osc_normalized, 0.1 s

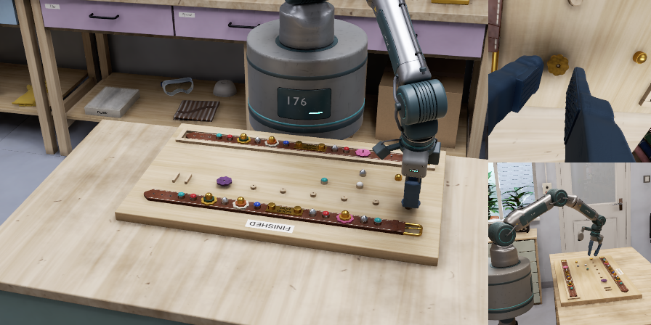R 626 247 67, -28 4 -96, -95 15 28, 27. Camera 1890 63 888, -85 -11 -51, -11 99 -3

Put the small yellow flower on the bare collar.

[-0.005, -0.006, -0.038, 0.000, 0.000, 0.000, 0.39]
